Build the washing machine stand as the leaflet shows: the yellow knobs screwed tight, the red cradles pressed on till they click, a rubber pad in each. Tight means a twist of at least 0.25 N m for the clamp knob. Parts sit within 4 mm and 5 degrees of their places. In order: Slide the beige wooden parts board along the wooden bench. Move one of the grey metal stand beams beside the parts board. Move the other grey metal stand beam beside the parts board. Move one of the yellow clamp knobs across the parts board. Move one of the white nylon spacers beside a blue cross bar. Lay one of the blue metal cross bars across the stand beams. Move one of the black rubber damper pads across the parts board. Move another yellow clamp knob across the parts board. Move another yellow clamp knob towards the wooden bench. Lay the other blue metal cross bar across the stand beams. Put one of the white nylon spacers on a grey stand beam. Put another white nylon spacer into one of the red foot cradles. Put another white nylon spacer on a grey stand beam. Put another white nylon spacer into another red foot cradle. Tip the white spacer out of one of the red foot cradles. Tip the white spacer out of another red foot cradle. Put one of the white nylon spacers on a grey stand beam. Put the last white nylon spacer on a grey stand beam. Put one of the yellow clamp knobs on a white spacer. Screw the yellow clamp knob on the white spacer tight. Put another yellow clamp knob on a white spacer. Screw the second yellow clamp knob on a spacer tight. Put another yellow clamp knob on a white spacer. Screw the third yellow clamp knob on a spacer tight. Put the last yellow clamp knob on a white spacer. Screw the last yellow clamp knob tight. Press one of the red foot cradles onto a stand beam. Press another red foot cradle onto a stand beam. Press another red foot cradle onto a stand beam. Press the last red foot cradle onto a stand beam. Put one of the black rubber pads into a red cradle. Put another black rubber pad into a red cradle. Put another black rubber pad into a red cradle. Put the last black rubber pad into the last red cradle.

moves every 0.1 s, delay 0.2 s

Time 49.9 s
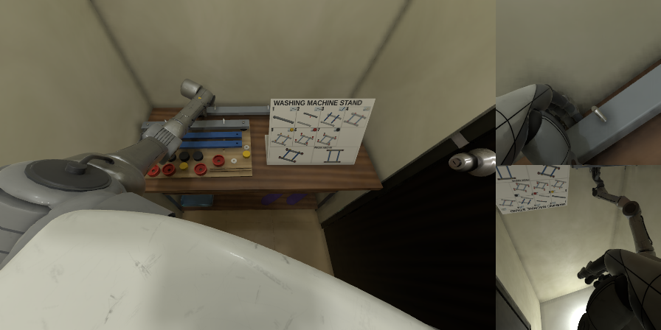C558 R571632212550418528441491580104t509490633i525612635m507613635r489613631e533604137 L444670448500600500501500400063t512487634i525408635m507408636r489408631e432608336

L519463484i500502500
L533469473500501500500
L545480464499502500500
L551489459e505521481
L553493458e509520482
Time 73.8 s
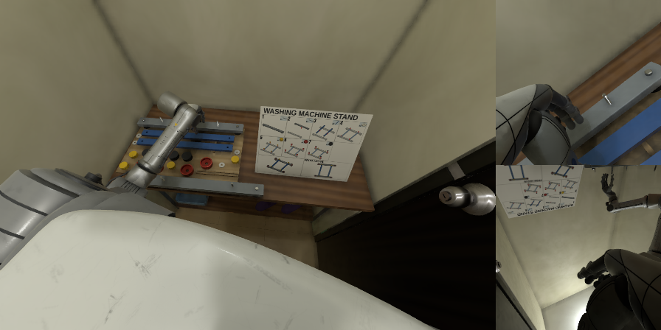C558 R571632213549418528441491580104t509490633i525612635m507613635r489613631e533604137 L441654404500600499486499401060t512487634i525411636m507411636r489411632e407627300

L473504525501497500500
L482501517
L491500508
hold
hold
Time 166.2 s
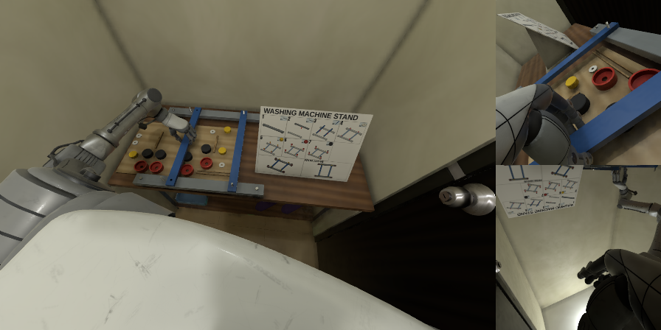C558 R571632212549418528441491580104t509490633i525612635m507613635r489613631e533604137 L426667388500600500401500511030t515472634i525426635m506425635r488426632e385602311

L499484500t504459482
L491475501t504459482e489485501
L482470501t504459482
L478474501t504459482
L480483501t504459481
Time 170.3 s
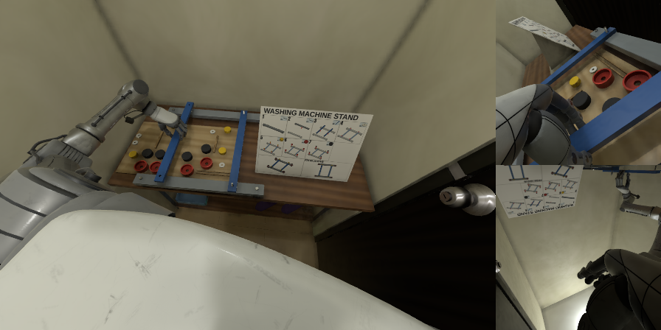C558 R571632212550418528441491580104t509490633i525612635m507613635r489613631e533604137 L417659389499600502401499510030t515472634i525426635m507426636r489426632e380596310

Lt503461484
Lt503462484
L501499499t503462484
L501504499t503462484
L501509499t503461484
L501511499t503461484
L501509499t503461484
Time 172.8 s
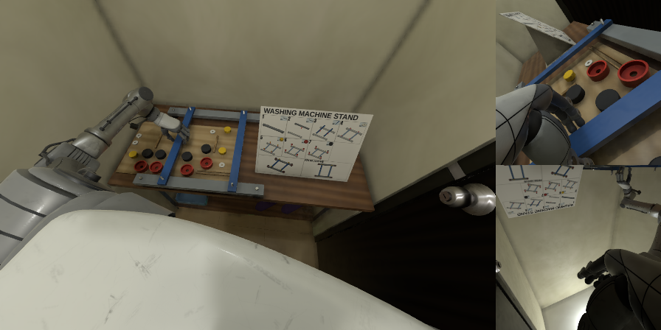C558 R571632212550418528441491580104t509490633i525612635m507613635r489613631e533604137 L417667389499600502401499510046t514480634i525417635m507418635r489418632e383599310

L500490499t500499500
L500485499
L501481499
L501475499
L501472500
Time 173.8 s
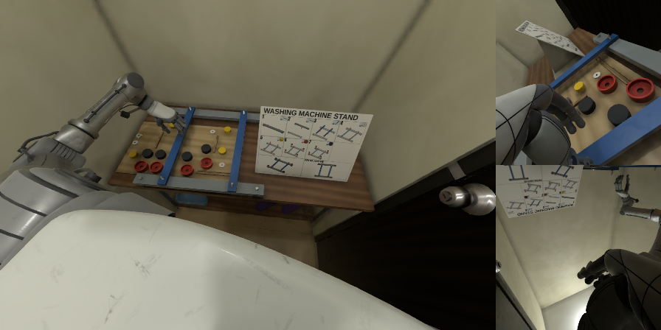C558 R571632212550418528441491580104t509490633i525612635m507613635r489613631e533604137 L417651389499600503401499510042t514479634i525420635m506420635r489420631e378593310

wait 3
Lt499503501i499495501m500505498r500501500
Lt498513502i497485502m499521486r499515493
Lt496523501i495478501m499528468r499532474
Lt496526498i494475498m501525453r500534453
Lt497518497i494483497m501513466r499519453
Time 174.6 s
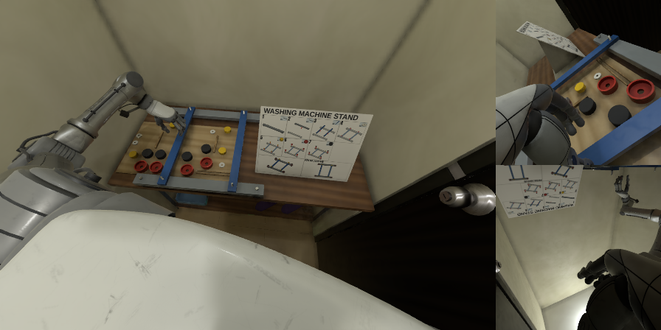C558 R571632212550418528441491580104t509490633i525612635m507613635r489613631e533604137 L417651389499600502401499510046t513483635i524414637m506428631r488424630e378593310

Lm501504484r501505470
Lm500501493r502501490
Lm500499495r501500495
L499499500500499501500t500498500i500501500
L493501501501494501500t501494500i500505501
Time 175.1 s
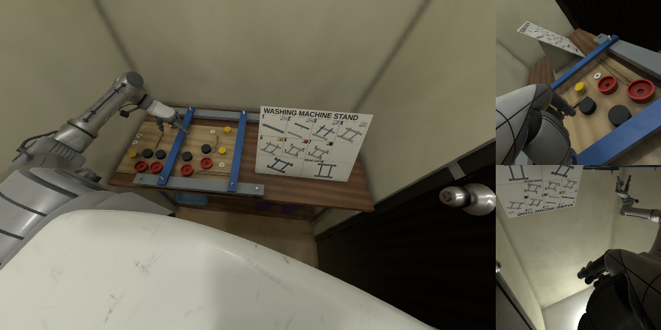C558 R571632212550418528441491580104t509490633i525612635m507613635r489613631e533604137 L417651389499600502401499510072t509509633i516388634m506454584r489457574e378593310

L484503503503487502500t502491501i500508501
L473505505504479503500t502490500i500510500
L465506508506473504500t502490500i500510500
L460507510507470505500t502490497i500510498
L458508510507468505500t502490494i500510495
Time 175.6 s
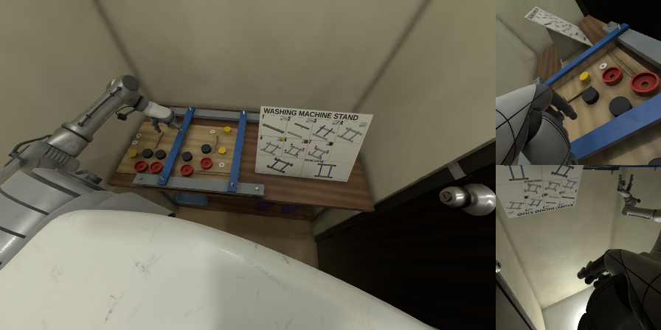C558 R571632212550418528441491580104t509490633i525612635m507613635r489613631e533604137 L410652391496600505400496493059t510500634i516397636m506453580r489457571e375593305

L458509511507467505500t503490491i500510492
L458509511507467506500t503490491i500509490
L458508511508467506500t502490494i500509493
L459509511508467506500t501493498i500505498
L459509512508467506500t500496502i501506500m500500499r500499499
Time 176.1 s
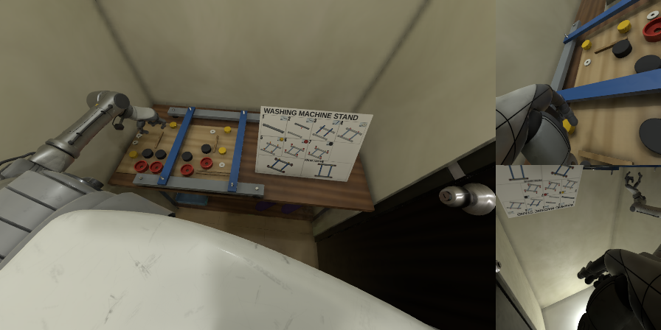C558 R571632212549418528441491580104t509490633i525612635m507613635r489613631e533604137 L388657397483598509420492440033t514483625i517415627m506453580r489457571e371595294

L458509512507467507500t498507503i500501500m500501500r500499500
L460509512507469506500t499504499i500503499
L465508511507472506500t500500497
L474506508505478505500
L483504505503485504500t501496499m500499500
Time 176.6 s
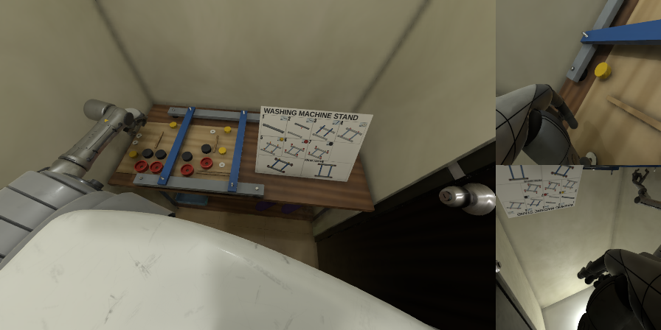C558 R571632213550418528441491580104t509490633i525612635m507613635r489613631e533604137 L366662404470595507467496406028t514482625i517422624m506453580r489456571e376605291

L491502502502492503500t500497500i500503499
Lt501487498i502513496m500500497r500500498
Lt500499500i500500501m501500500r500501500
Lt500499500i500499501m500500501
Lt499504501i499493502r500500501
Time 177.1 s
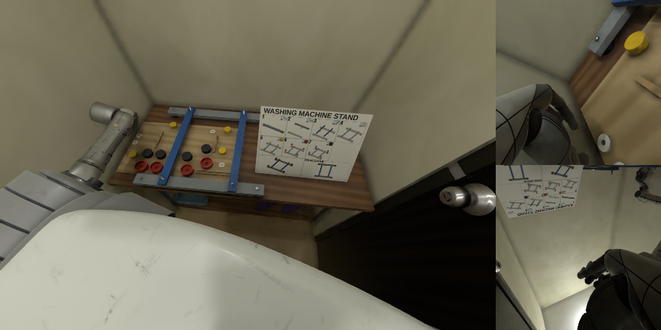C558 R571632212550418528441491580104t509490633i525612635m507613635r489613631e533604137 L357664406465593504490500401018t516475622i518428622m506453580r489456571e382611293

hold
L501499500
L501499501
hold
hold
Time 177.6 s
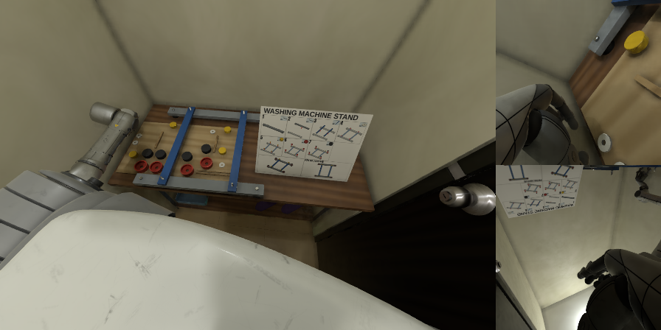C558 R571632212549418528441491580104t509490633i525612635m507613635r489613631e533604137 L357664406464593504490500401020t516475622i517424624m507453580r489456571e382611293

hold
L501510499
L501522500
L501528500
L501525500
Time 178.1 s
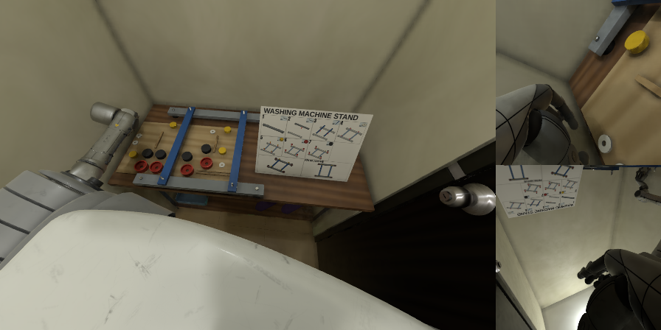C558 R571632213550418528441491580104t509490633i525612635m507613635r489613631e533604137 L357665406464593504490500401020t516475622i517424624m506453580r489456571e382611294

L501518500
L501512499
L501506499
L501502499
L501501499500501500500
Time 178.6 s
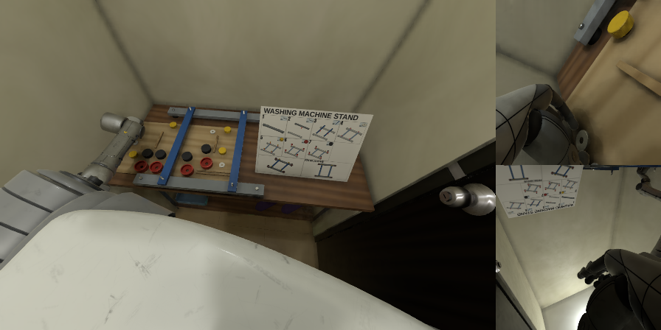C558 R571632212550418528441491580104t509490633i525612635m507613635r489613631e533604137 L357677406464593504490500401020t516475622i517424623m506453580r489456571e387615295

hold
hold
Lt500498500i500501500
Lt501495500i501504500
hold
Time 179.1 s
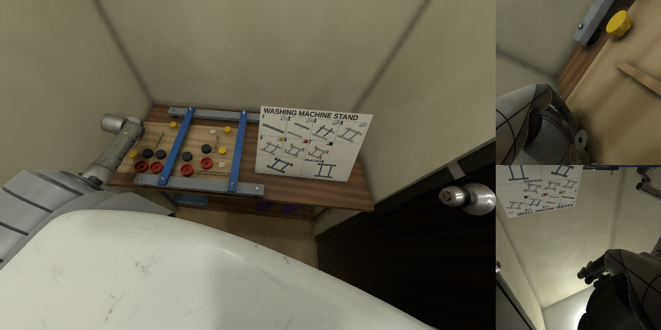C558 R571632213549418528441491580104t509490633i525612635m507613635r489613631e533604137 L357677407464593505489501401020t516475622i517424623m506453580r489456571e387615296

Lt501495500
Lt501495500i501505500
hold
Lt501495500
Lt501495500i501505500
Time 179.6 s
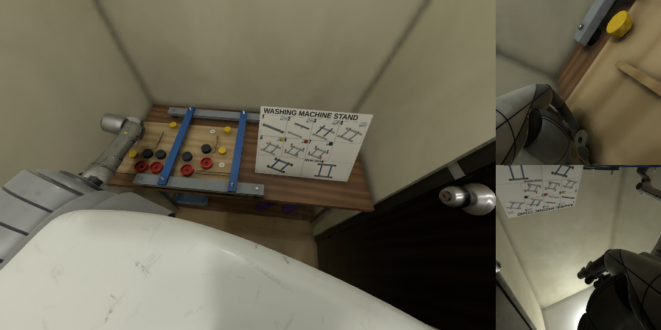C558 R571632213550418528441491580104t509490633i525612635m507613635r489613631e533604137 L357677407464593505489501401012t517468622i517426624m507453580r489456571e387615296

Li501505500
Lt500499500i500501500
Lt500498499i501504498m500500499r500500499
Lt500496498i501506497m500500496r500500497
Lt500496499
L501498498t500496499i501506499m500500497r500500497
L501494498t500496499m500500497r500500497
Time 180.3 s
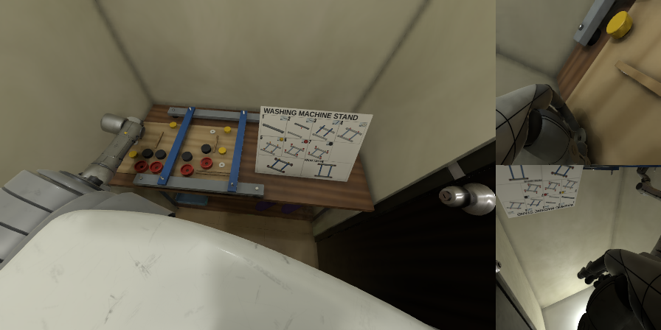C558 R571632213549418528441491580104t509490633i525612635m507613635r489613631e533604137 L357677407464593505489501401007t517464622i518427623m507453579r489456570e387615296

L500490499t500496499i500505499m500500497r500500497
L502487500t500497499i500503499m500500497r500500497
L509483504r500499498
L518479509
L533478517r500499500
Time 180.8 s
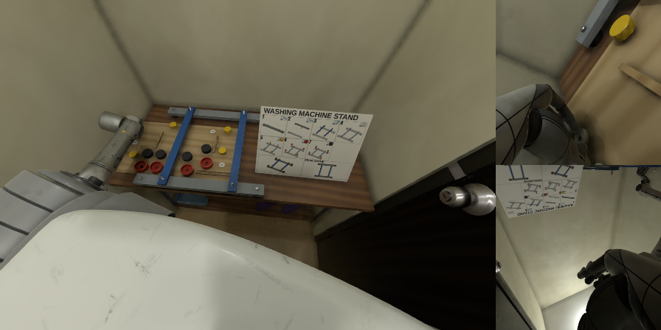C558 R571632212549418528441491580104t509490633i525612635m507613635r489613631e533604137 L357674406464593504489500401007t517464622i518428624m507453574r489456565e386614295

L545481522
L552483526500501500500
L553483527
L554482527500501500500
L554481527500501500500
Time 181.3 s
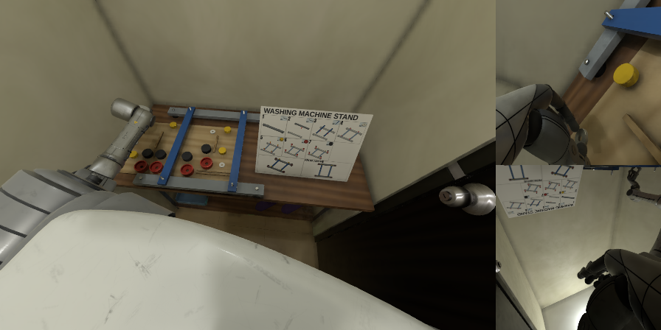C558 R571632212550418528441491580104t509490633i525612635m507613635r489613631e533604137 L374664415464593505488501401007t517464622i518428624m507453573r489455564e391615301

L554481527
L554482527500501500500
L554482527500502500500
L554482526
L550483524500501500500
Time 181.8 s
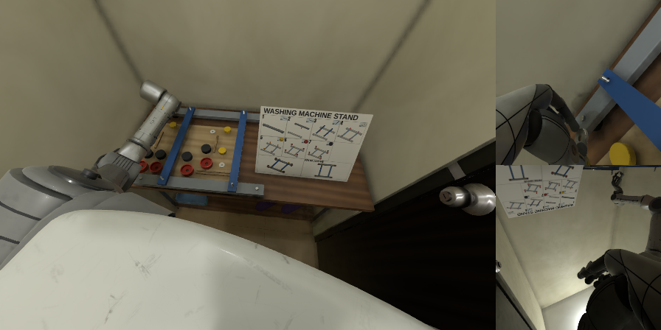C558 R571632212550418528441491580104t509490633i525612635m507613635r489613631e533604137 L402656430464593505487500401007t517464622i518428624m507453573r489455564e405615316

L544484521
L533487515
L523491509
L511495504501501500500
hold
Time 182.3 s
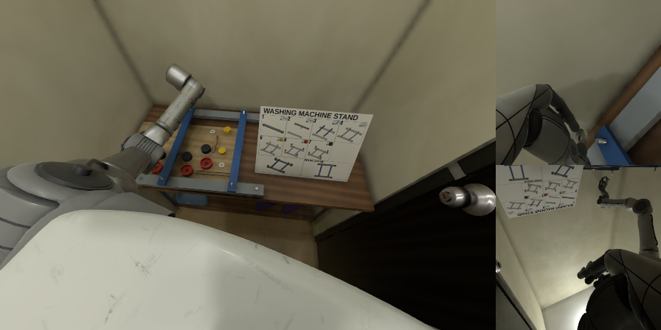C558 R571632212550418528441491580104t509490633i525612635m507613635r489613631e533604137 L425648441464593505485500401007t517464622i518428624m507453573r489455564e420611330

hold
hold
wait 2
L501498498
hold
L500498498
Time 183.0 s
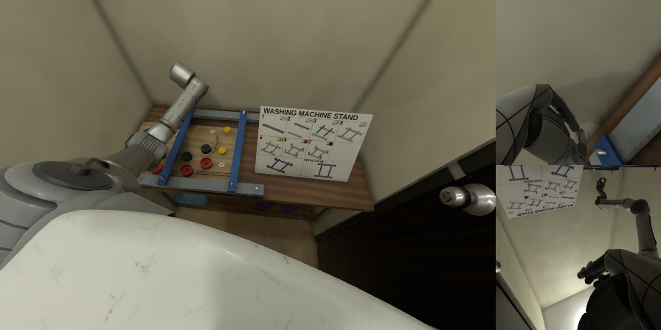C558 R571632212550418528441491580104t509490633i525612635m507613635r489613631e533604137 L428647443464593506485500401007t517464622i518428624m507453573r489455564e422611331

hold
hold
hold
L495508499501500500500
L489517500503499500500
L485522500504499500500
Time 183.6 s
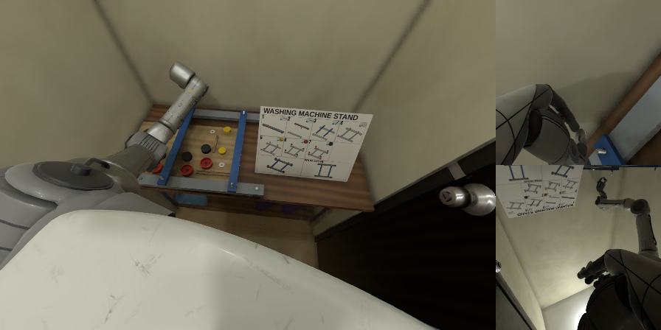C558 R571632212550418528441491580104t509490633i525612635m507613635r489613631e533604137 L428647443464593506485501401007t517464622i518428624m507453573r489455564e422611331

L486521500504500500500
L491517499
L497513499
L500510499
L500508499
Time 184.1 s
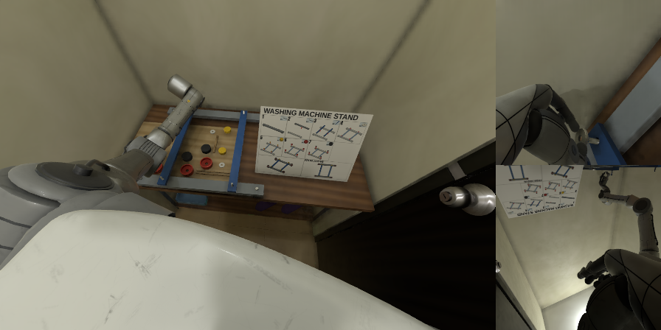C558 R571632212549418528441491580104t509490633i525612635m507613635r489613631e533604137 L422658443464593510485505401007t517464622i518428624m507453573r489455564e421614328

L500507499
L500507499
L501507499
L501507498
hold
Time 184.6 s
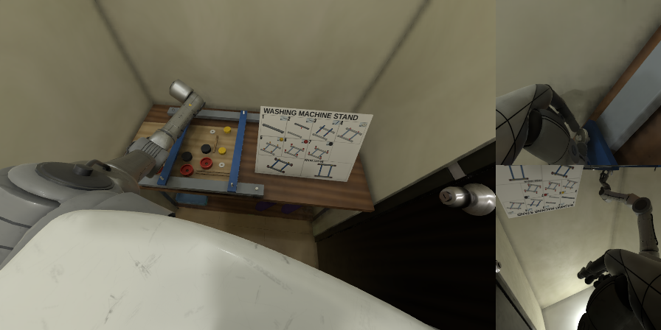C558 R571632212550418528441491580104t509490633i525612635m507613635r489613631e533604137 L421663444464593510485505401007t517464622i518428624m507453573r489455564e422614328

hold
L500498499
hold
Lt500498499i500502499m500500501r500500501
Lt500499500i500501500m500500501r500500501
Lt500501500i500499500m500500499r500500499
Lm500500499r500500499
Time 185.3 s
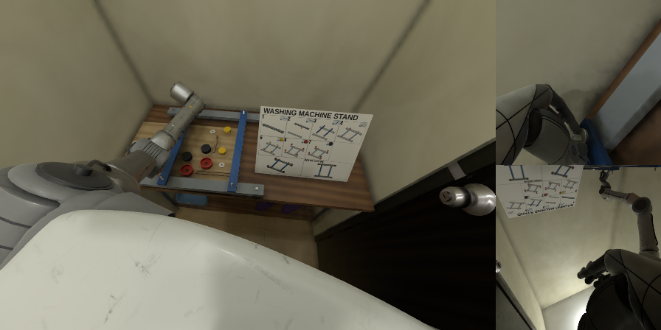C558 R571632212550418528441491580104t509490633i525612635m507613635r489613631e533604137 L421665443464593510485505401007t517464622i518428624m507453573r489455565e423615327

Lt500502500i500498500
Lt499507500i500496500m500500503r500501503
Lt498510500i499493500m500500505r500501505
Li499495500m500500506r500501505
Li499499500m500500504r500500504
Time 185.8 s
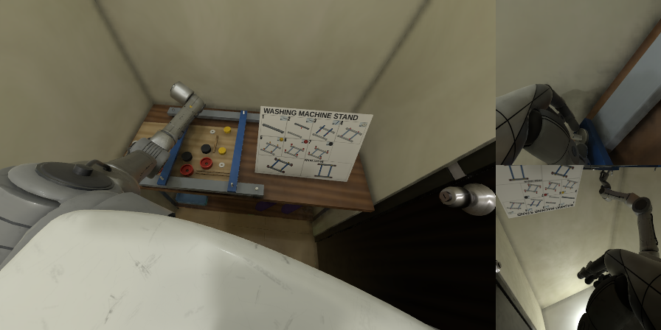C558 R571632212550418528441491580104t509490633i525612635m507613635r489613631e533604137 L421665443464593510485505401011t517467622i518426624m507453573r489455565e423615327

Li500502500m500500503r500500502
Lt500501500
L501494499r500500501
L500488498
L495482495
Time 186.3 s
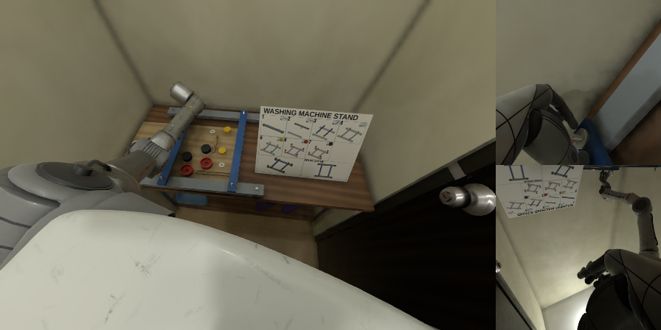C558 R571632212550418528441491580104t509490633i525612635m507613635r489613631e533604137 L421665443464593510485505401021t515475622i517423624m507453580r489456571e423615327

L488480489
L474487479499499500500
L462496470
L453502464499499500500
L450503462499499500500
